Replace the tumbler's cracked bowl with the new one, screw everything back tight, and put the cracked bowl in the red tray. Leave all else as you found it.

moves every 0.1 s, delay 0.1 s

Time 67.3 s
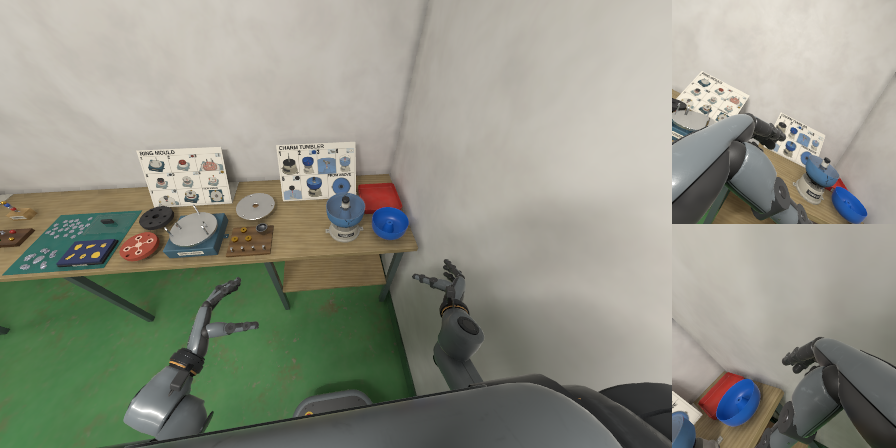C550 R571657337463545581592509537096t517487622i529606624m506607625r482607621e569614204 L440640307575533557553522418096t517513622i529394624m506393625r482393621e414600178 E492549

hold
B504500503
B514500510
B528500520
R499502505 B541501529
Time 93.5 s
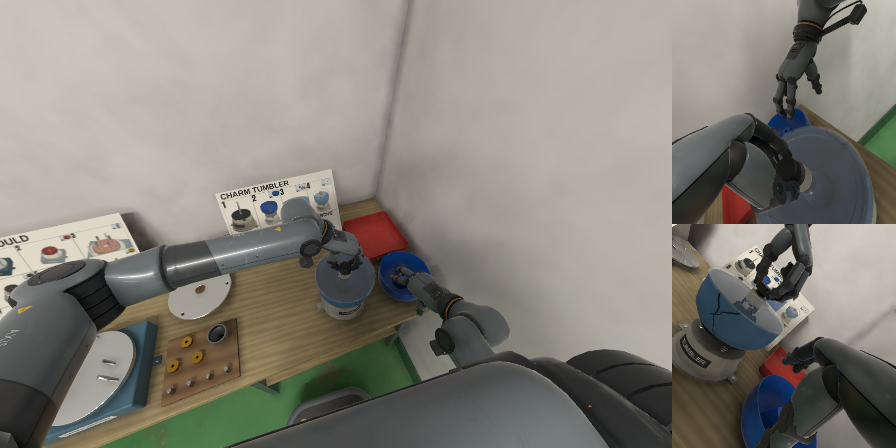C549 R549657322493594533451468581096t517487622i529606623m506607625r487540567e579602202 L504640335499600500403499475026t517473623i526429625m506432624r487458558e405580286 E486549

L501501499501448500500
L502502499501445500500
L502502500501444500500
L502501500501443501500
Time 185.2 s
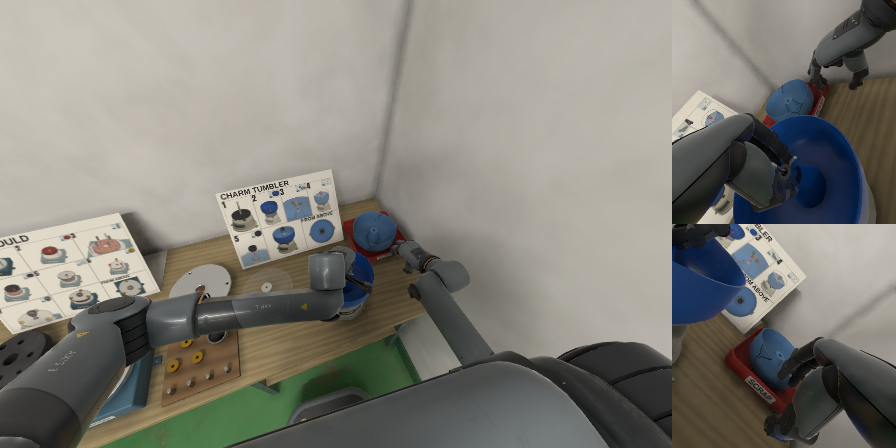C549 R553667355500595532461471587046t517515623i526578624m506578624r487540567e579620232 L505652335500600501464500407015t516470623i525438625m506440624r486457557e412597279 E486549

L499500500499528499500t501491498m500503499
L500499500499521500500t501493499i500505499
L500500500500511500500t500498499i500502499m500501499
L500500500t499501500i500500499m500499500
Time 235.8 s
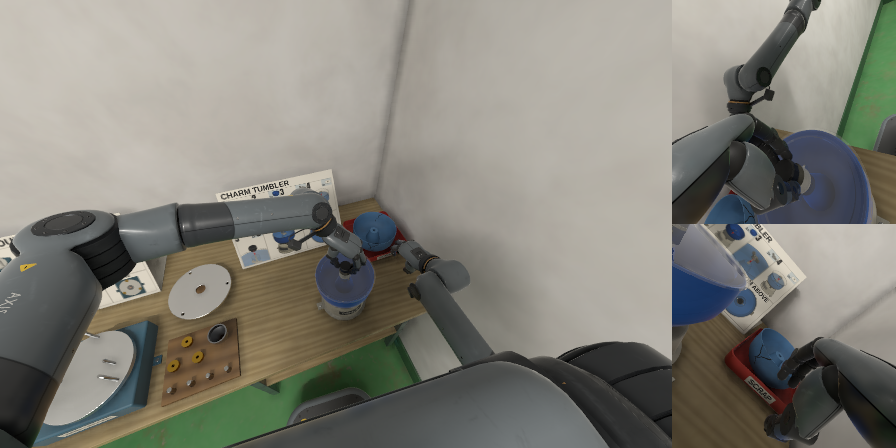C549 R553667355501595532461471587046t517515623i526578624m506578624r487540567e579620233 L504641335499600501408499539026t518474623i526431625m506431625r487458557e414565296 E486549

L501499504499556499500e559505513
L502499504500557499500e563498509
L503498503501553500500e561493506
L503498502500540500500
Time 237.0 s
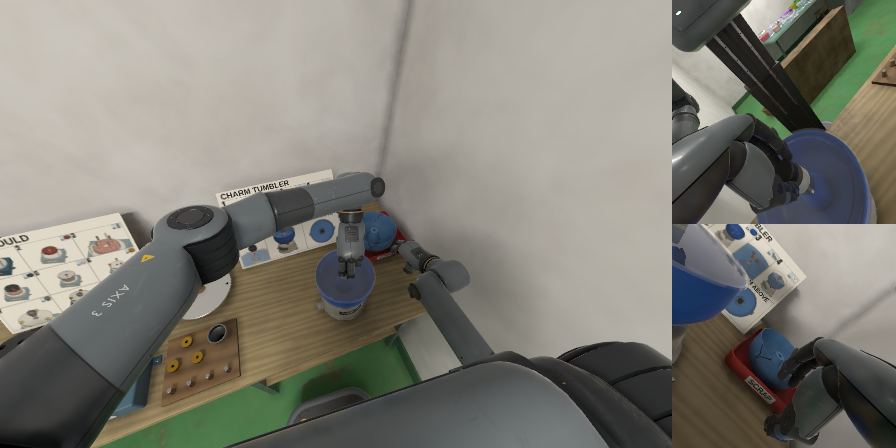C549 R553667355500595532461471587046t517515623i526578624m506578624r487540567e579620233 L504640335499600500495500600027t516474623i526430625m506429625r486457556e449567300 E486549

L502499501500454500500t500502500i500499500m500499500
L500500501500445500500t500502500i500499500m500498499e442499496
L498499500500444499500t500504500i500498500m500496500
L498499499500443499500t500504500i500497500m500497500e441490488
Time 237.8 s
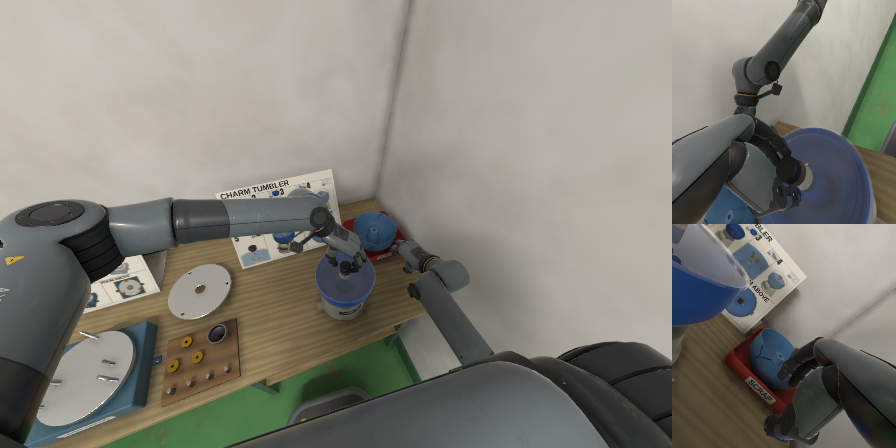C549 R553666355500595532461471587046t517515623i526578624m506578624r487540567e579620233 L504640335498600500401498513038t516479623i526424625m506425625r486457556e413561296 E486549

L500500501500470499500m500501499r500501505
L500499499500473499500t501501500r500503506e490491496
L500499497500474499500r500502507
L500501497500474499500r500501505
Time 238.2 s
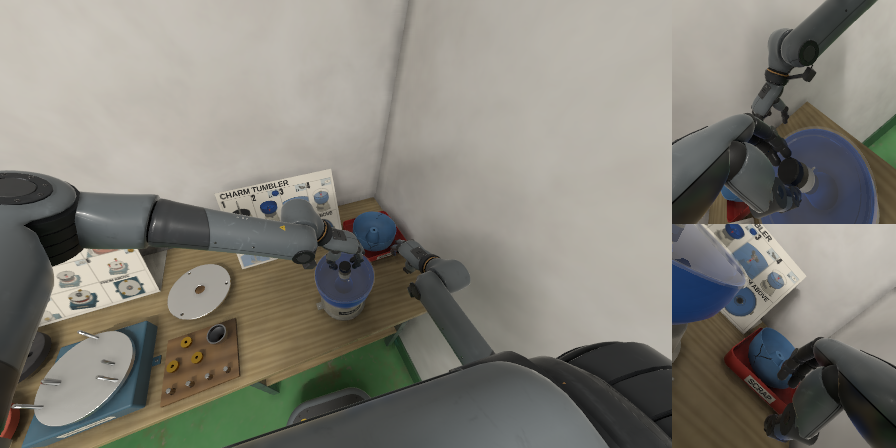C549 R552667355500595532461471587046t517515623i526578624m506578624r487540567e579620232 L504640335499600500404499472038t516480623i526425625m506426624r487459561e409550295 E486549

L500501499500472500500r500500504
L501501500500463500500
R501500500 L502501500501451500500
L502500500501445501500
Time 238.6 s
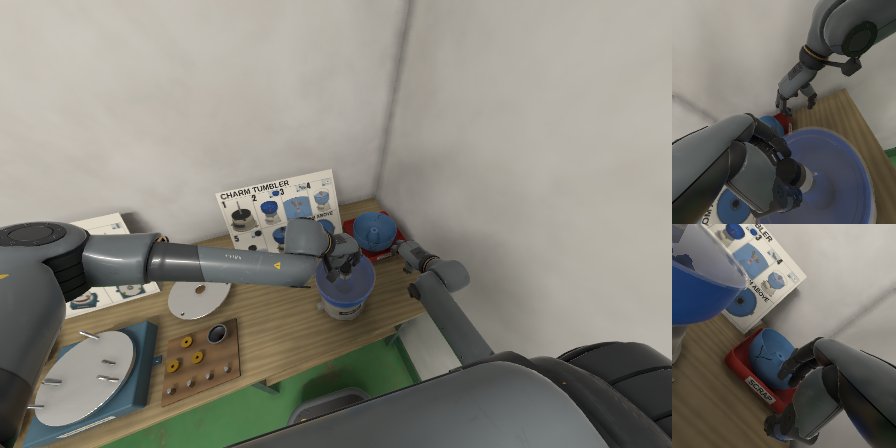C549 R553667355500595532461471587046t517515623i526578624m506578624r487540567e579620232 L504640334500600499429499429038t517480623i526425625m506426624r487460566e404565290 E486549

L502499500501443501500e528538501
L502500501501443501500
L502500501501445501500t500498500i500504499m500502500e545528506
L501500499501458502500t500493500i499509499m500507500
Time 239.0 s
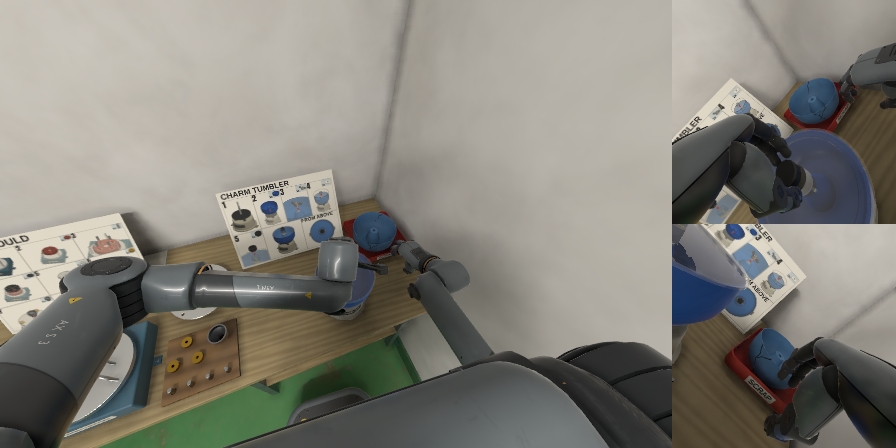C549 R553667355500595532461471587046t517515623i526578624m506578624r487540567e579620233 L505640335501600500505500400038t517480623i526425625m506426624r487460566e414583289 E486549

L501500499500473502500t500495500i499506500m500506500
Li500501500m500501500
L500500500500502501500t501493498i500501499m500500499r500500497
L499501500500523500500t501489497i500503498m500503498
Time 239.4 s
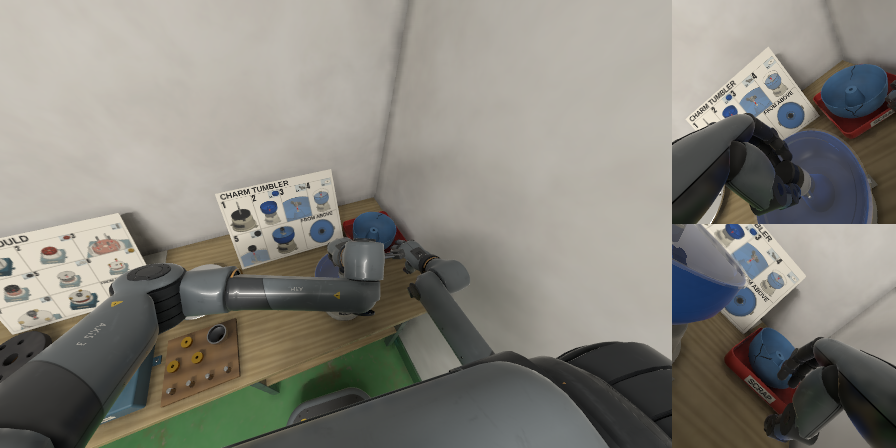C549 R553667355500595532461471587046t517515623i526578624m506578624r487540567e579620232 L505640335500600500537500407029t516477624i526431625m506430624r487460566e425589290 E486549

L498500500500544500500i500504499r500500497e461476499
L498500500500554500500t501489498i500505500m500505499r500500497
L497500501500557499500r500500497e459467495
L497499501499557499500t500489498r500500497
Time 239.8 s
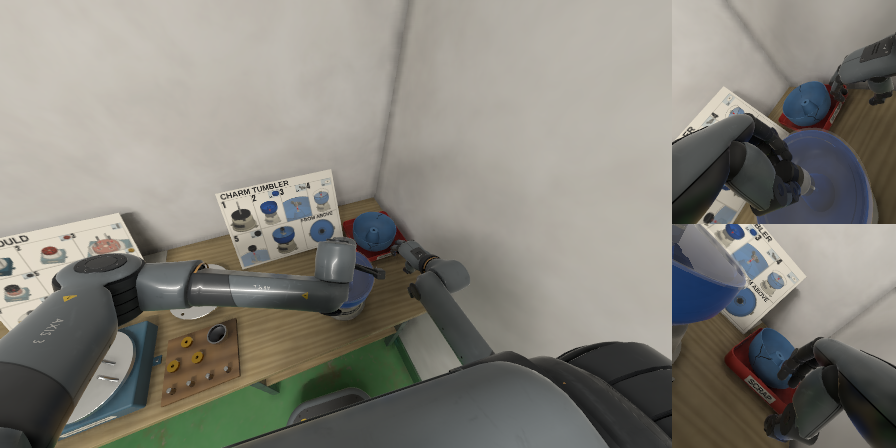C549 R553667355500595532461471587046t517515623i526578624m506578624r487540567e579620233 L505640334499600500475500403026t518475623i525432624m506431624r487460562e412581290 E486549

L498500501499556499500r500500497e479456502
L498500502500546499500t498490498
L498499503500535499500r500499498
L499499503500530499500
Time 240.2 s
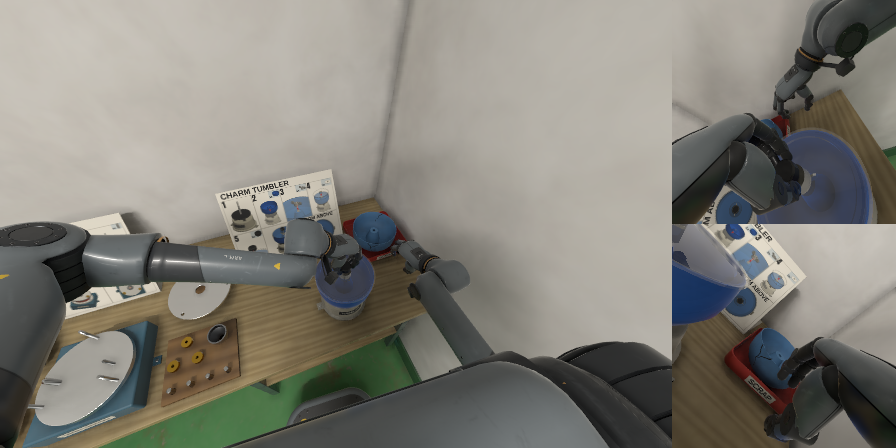C549 R553667355500595532461471587046t517515623i526578624m506578624r487540567e579620233 L504640334499600500417500445026t518474623i525432625m506431624r487460559e404565290 E486549

Re500500501 L498499504500528499500e518459513
L498499504500527500500r500499499e516476510
L499499504500526500500e509499505
L499499504500527500500e505516502
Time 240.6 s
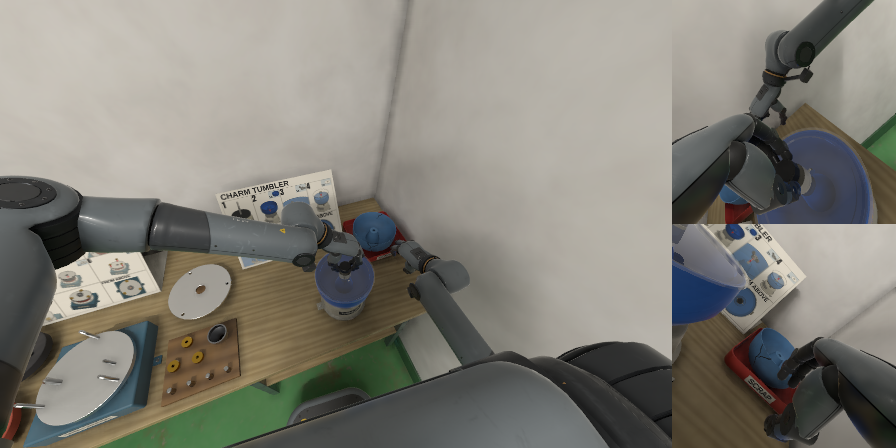C549 R553667355500595532461471587046t517515623i526578624m506578624r487540567e579620233 L504641334499600500402499482026t518474623i525432625m506431624r487458557e409551295 E486549

L499499504500527500500
L499499504500534500500
L500499504500545500500
L501499504500552499500t498491498i500507498r500499499e541521511
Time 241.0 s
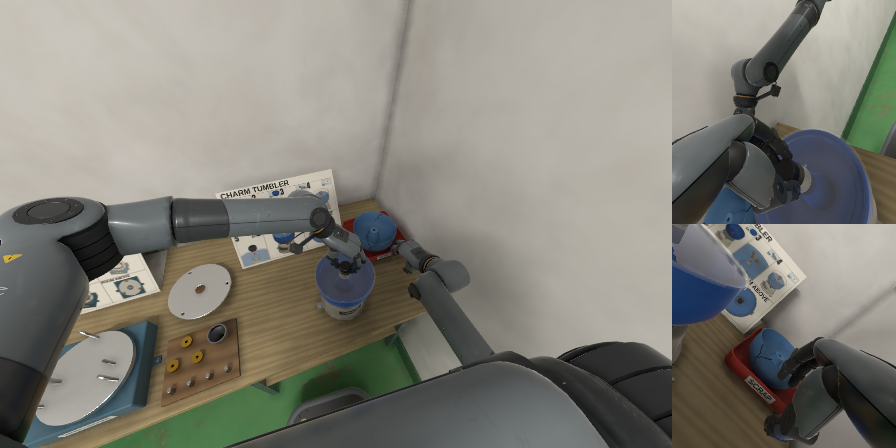C549 R553666355501595532461471587046t517515623i526578624m506578624r487540567e579620233 L504640335499600501404499528026t518473623i526431625m506430624r487458557e413560296 E486549

L501499503499555499500e552511512
L502499503500557500500
L502499503500557500500
L502499502500549500500e556499502
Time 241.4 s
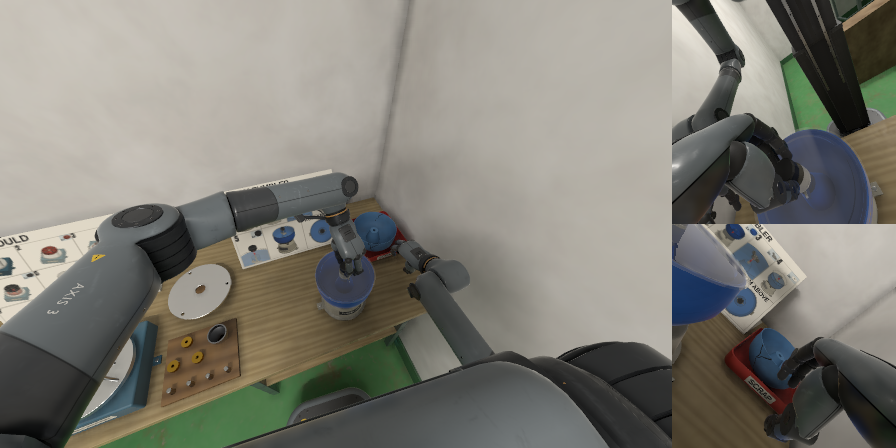C549 R553666355501595532461471587046t517515623i526578624m506578624r487540567e579620232 L504640335500600501455499589026t517473623i526430625m506430624r486457556e433567300 E486549

L502499502500535500500
L502499501500518500500t499496499i500504499m500503499
L501499501500504500500t501500500i500500501m500501500
L501499501500486500500t500501500i500499500m500499500
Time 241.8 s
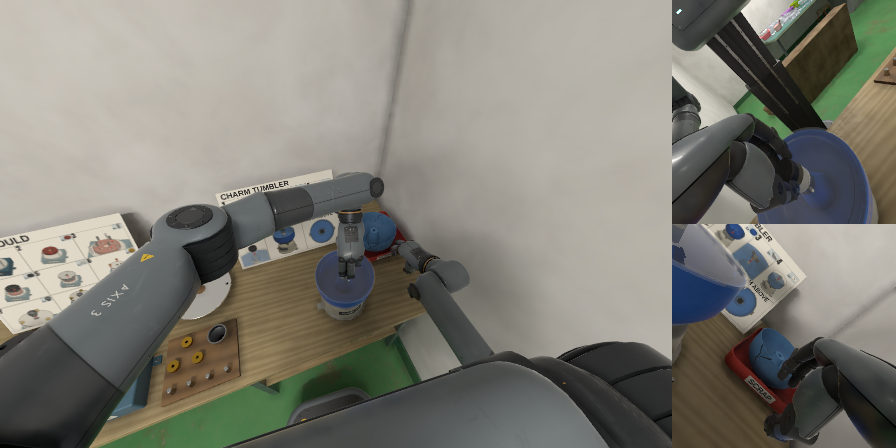C549 R553667355500595532461471587046t517515623i526578624m506578624r487540567e579620233 L504641335500600500495500600027t517473623i526430625m506429624r486457556e449567300 E486549

L501499501500464500500t500502500i500499500m500499500e463499501
L500499500500449500500t500502500i500499499m500498500
L498499499500444500500t500503500i500499500m500497500e439496495
L498499499500443499500t500503500i500498500
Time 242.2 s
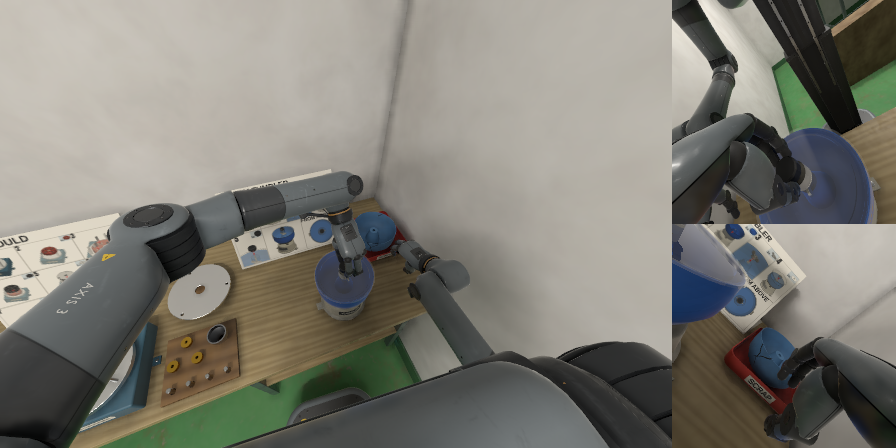C549 R553667355500595532461471587046t517515623i526578624m506578624r487540567e579620232 L504640335499600501443499582031t517475623i526427625m506427625r486457556e436567300 E486549

L500500499500443499500i500498500m500499500e447486488
L501500498500449499500i500499499
L501499498500461499500m500501500e476473494
L501499499500468499500t500502500i500501500r500501503e489467498
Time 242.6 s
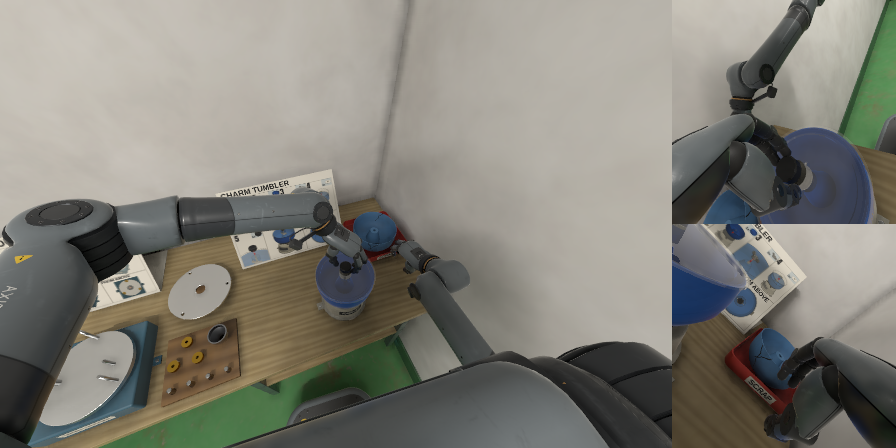C549 R553667355500595532461471587046t517515623i526578624m506578624r487540567e579620232 L504641335498600500402498520036t517477623i526425624m506426625r486457556e415561296 E486549

L501499500501470499500t500503500r500501505
L500500500501472499500r500501505e501469500
L500500498500476499500r500501505e494494497
L500500497499477499500m500499500r500501505
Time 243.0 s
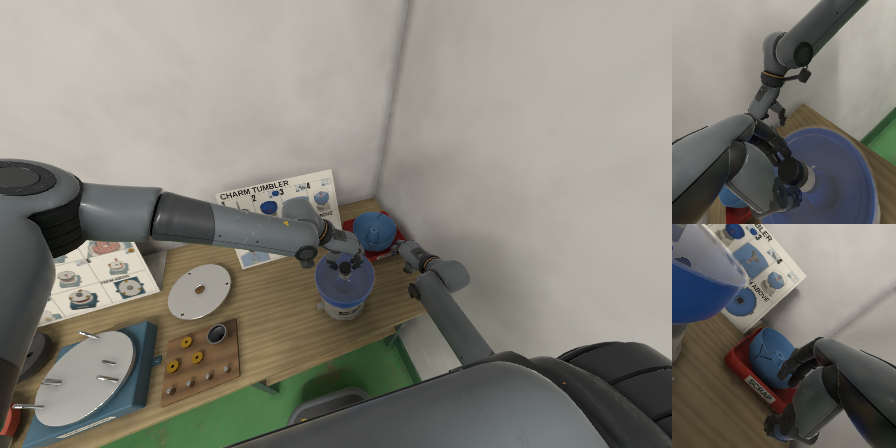C549 R553667355500595532461471587046t517515623i526578624m506578624r487540567e579620232 L504640335499600500403499478037t517480623i526426625m506427625r487458561e412547296 E486549

L500501498500476499500r500501504
L500501500500475500500r500501503
L500501500500466500500
L501501499501453500500
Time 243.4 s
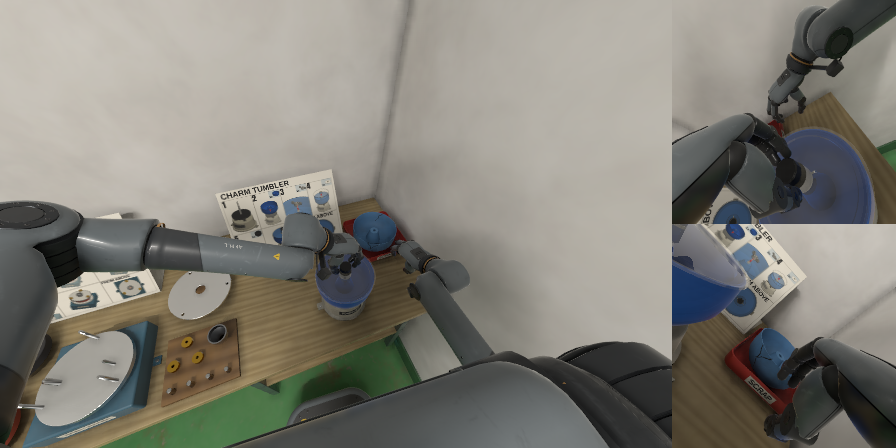C549 R553667355500595532461471587046t517515623i526578624m506578624r487540567e580620232 L504640335499600499417499444038t517480623i526426625m506426625r487460566e406558292 E486549

L502500499501445500500e512548494
L502499500501444501500
L502500501501444501500e538531507
L503500501501445501500t500499500i500502500m500502500
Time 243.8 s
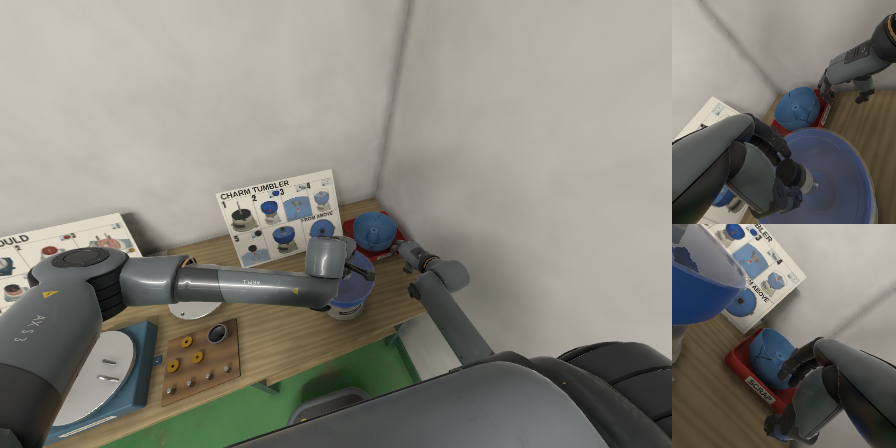C549 R553666355500595532461471587046t517515623i526578624m506578624r487540567e579620233 L504640335501600500482500402038t517480623i526426625m506426625r487460566e409577289 E486549

L502500500500456501500t500493500i499507500m500508500
L501500498500471502500t500492500i499509500m500509500
L500501499500487502500t500497500i500501500m500501500e515503502
L500501500500500501500t501494498i500500499m500500498r500500497
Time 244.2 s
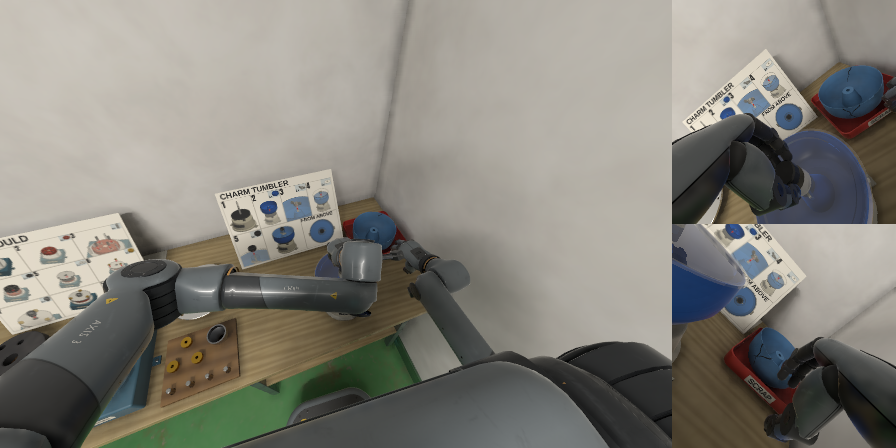C549 R553667355500595532461471587046t517515623i526578624m506578624r487540567e579620232 L505640335500600500537500407029t516477624i525432625m506432625r487460566e423587290 E486549

L499501500500521500500t502489497i500502498m500503497
L499500500500543500500r500500497e463478499
L498500501500554500500t501489498i500505499m500505499r500500497
L497499501500557499500t499489498r500500497e460468494
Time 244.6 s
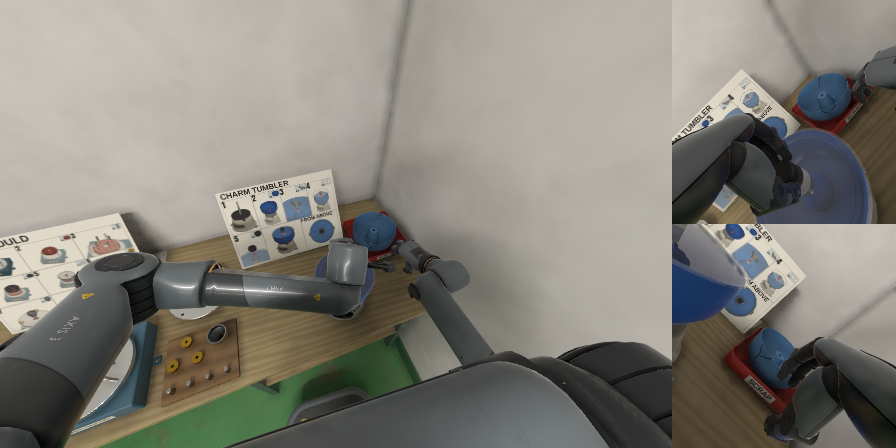C549 R552667355500595532461471587046t517515623i526578624m506578624r487540567e579620233 L505640334500600500498500400027t518475623i525432624m506431623r487460563e417583291 E486549

L497499501499557499500r500500497
L498500501499557500500r500500497e480456502
L499499502500547499500i500505499m500505499
L499499503500534498500r500499498
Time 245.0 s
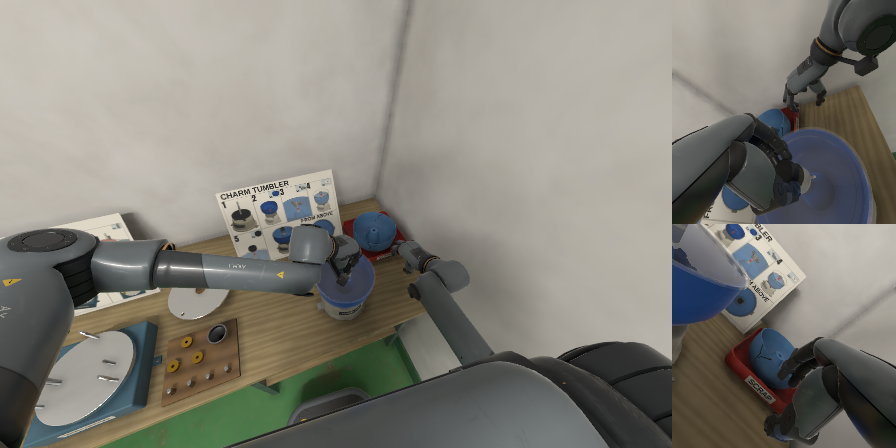C549 R553667355500595532461471587046t517515623i526578624m506578624r487540567e579620233 L505641334499600500425499433026t518474623i525432624m506432624r487460559e405568290 E486549

L499499503500528499500e510459510
L499498503500526500500
L499498504500525500500r500499499e522463511
L499499504500524500500e513489506
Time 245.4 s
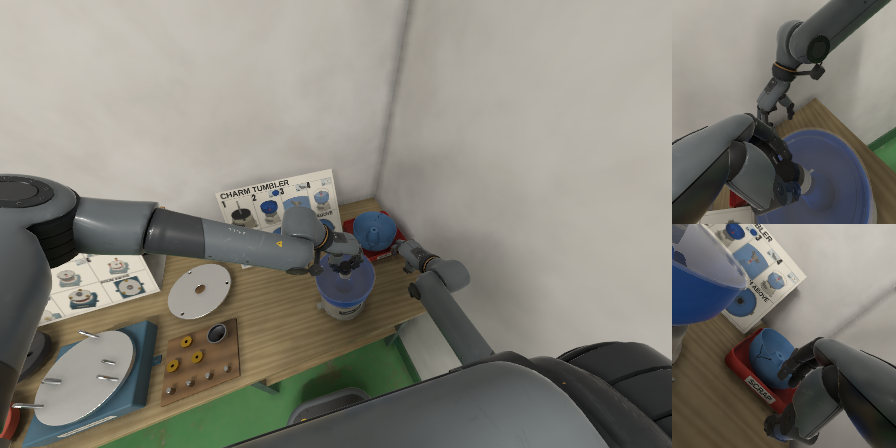C549 R553666355500595532461471587046t517515623i526578624m506578624r487540567e579620233 L504640334499600500405499469026t518474623i525431624m506432624r487459558e409550295 E486549

L499499503500524499500e501517501
L499499502500524499500e495533497
L500499502500524499500e500537498
L500499503500532500500t498490498i500506499r500499499e510539500
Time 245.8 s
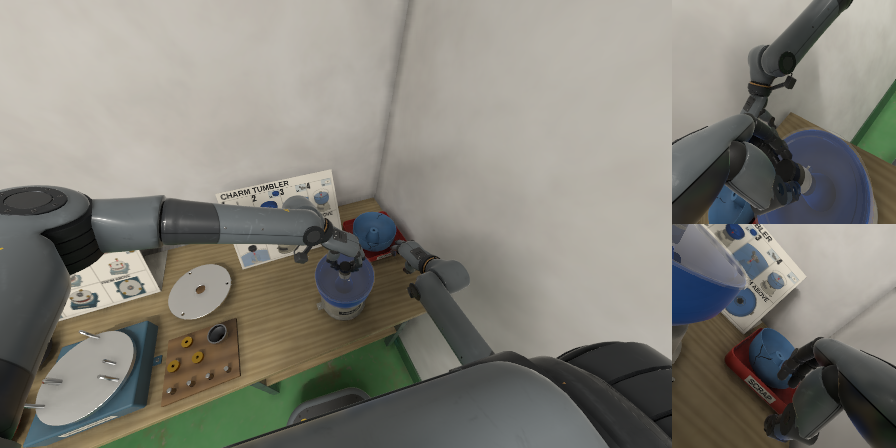C549 R553667355500595532461471587046t517515623i526578624m506578624r487540567e579620233 L504641334500600500400500503026t518474623i526431624m506432624r487458557e411555295 E486549

L500499503500545500500
L500499503500554500500
L501499503500557499500e556509514
L501499503500558499500
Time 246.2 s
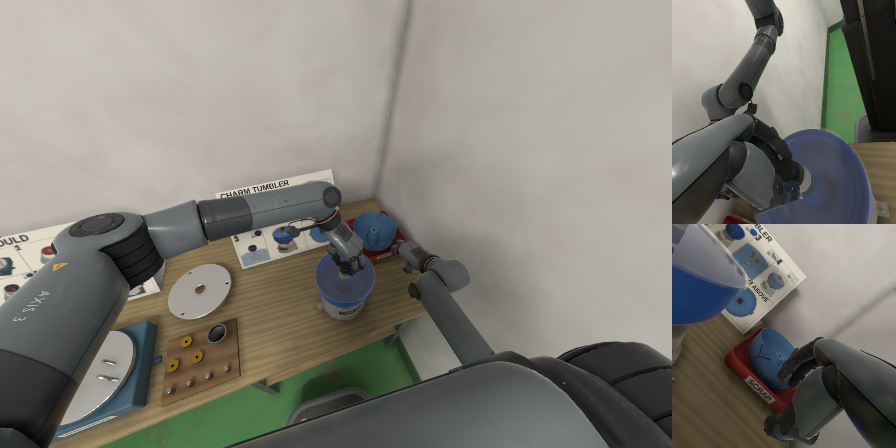C549 R553666355500595532461471587046t517515623i526578624m506578624r487540567e579620233 L504640335499600501424499564026t517473623i526430625m506431624r486457556e421568297 E486549

L502499502500557500500e566494508
L502499502500547500500
L502499501500533500500
L501499501500518500500
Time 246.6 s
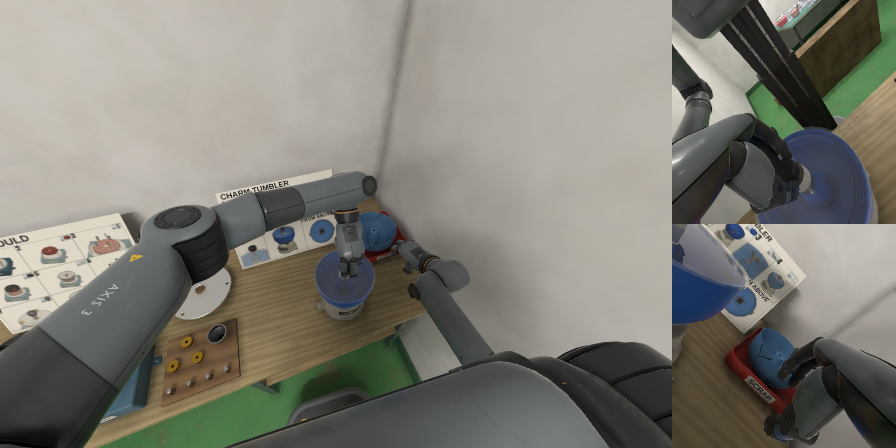C549 R553667355500595532461471587046t517515623i526578624m506578624r487540567e579620233 L504641335500600500487500599026t517473623i526430625m506431625r486457556e445568300 E486549

hold
L501499501500502500500
hold
Lt499493498
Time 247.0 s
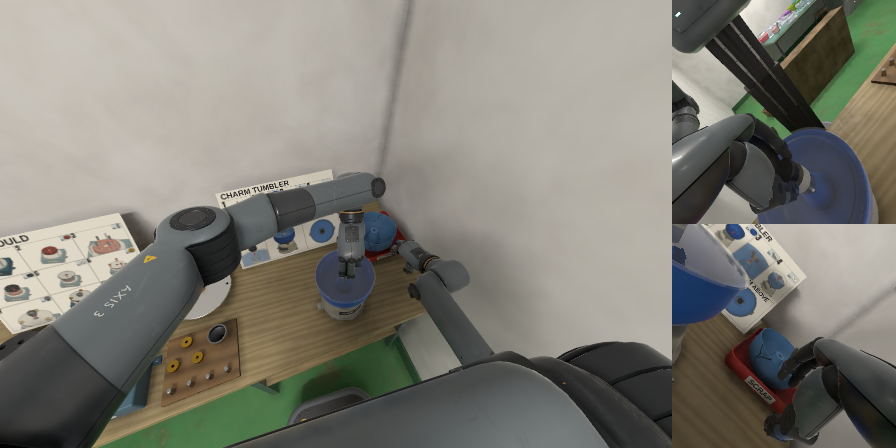C549 R553667355500595532461471587046t517515623i526578624m506578624r487540567e579620232 L504641335500600500497500600026t516473623i526430625m506430625r486457556e450568300 E486549

L501499501501499500500t500496499i500504499m500503499
L501499501501496500500t500501500i500499500m500499500
L501499501500482500500e483497501
L500499501500462499500t500502500i500499500m500499500
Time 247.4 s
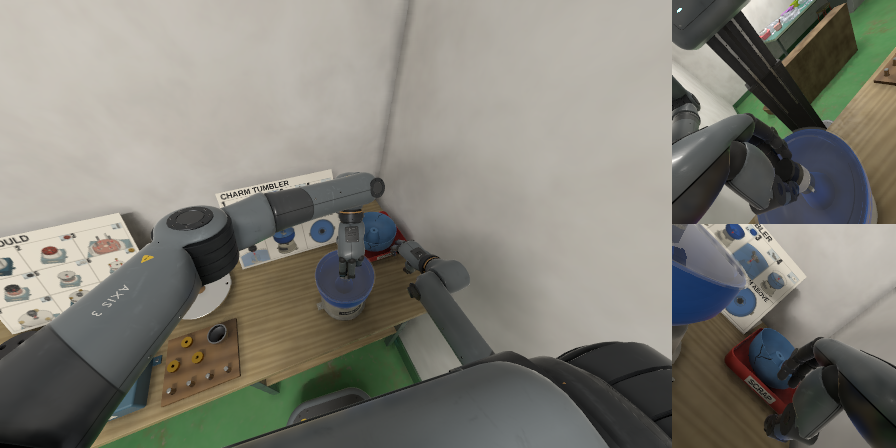C549 R553667355500595532461471587046t517515623i526578624m506578624r487540567e579620233 L504641335499600500492499600029t516474623i526429625m506429625r486457556e449568300 E486549

L499500500500448499500t500502500i500499500m500498500e443499499
L498500499500444499500t500503500i500498500m500497500
L499499499500443499500t500503500i500497500e440492489
L500499499500443499500
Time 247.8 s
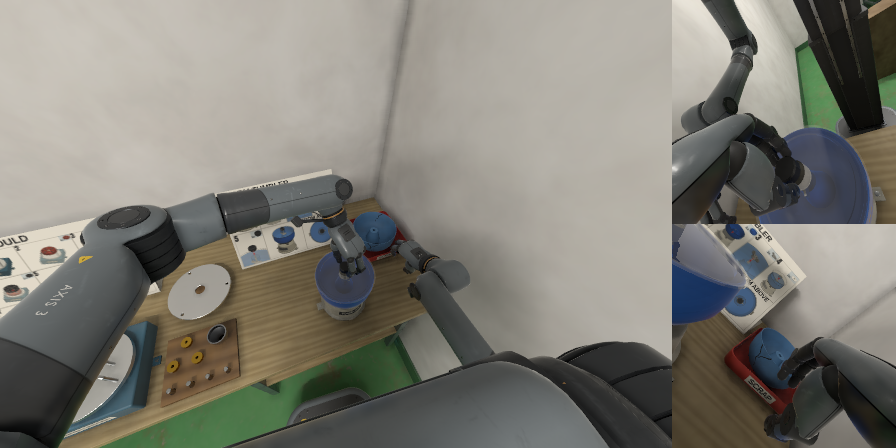C549 R553667355500595532461471587046t517515623i526578624m506578624r487540567e580620232 L504641335499600501426499568034t516476623i526426625m506427625r486457556e429567299 E486549

L501499498500450499500i500499500
L502499498500461499500t500501500i500501500r500500501e475474493
L501499499500468499500t501502501i500502500r500501505e490465499
L500500500500471499500
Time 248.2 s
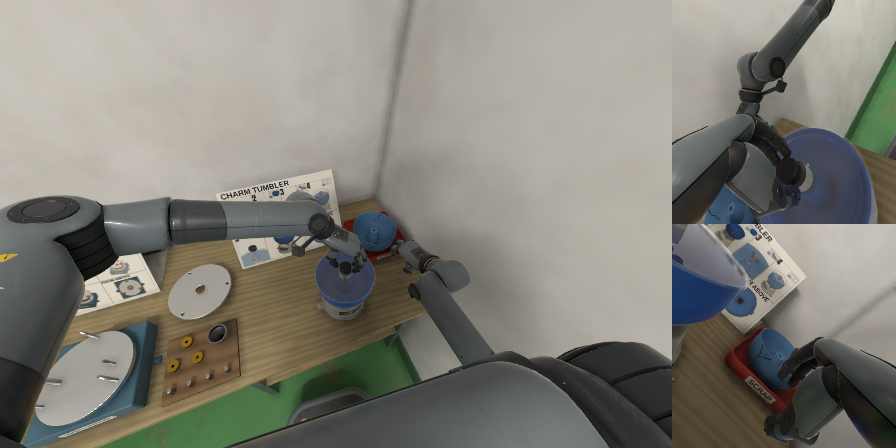C549 R553667355500595532461471587046t517515623i526578624m506578624r487540567e579620233 L504641335499600501401498512036t516478623i526424625m506426625r486457556e412559296 E486549

L500500500500473499500t501502500r500501505e495478498
L501499498500475499500r500501505e489501495
L500500497500475499500r500501505
L500501498500475499500r500501504
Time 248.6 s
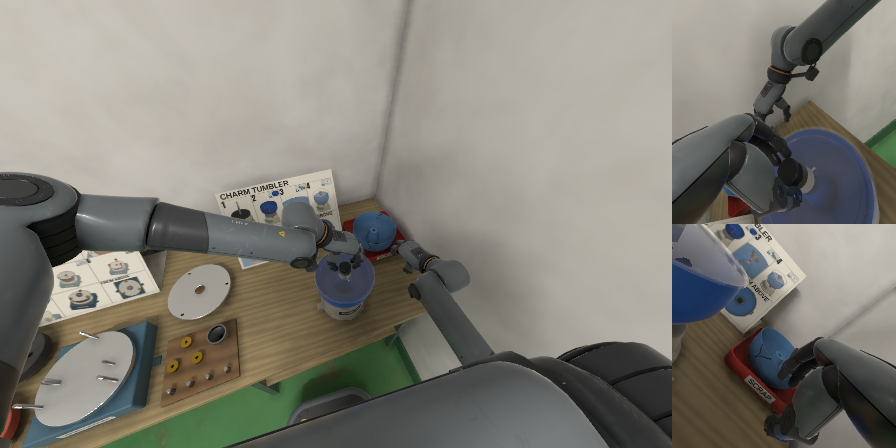C549 R553666355500595532461471587046t517515623i526578624m506578624r487540567e579619232 L504640335499600500405499468038t517480623i526426625m506426625r487459564e409550295 E486549

L500500500500471500500
L501501500500460501500
L502501500501449501500
L502500500501444500500e519545496
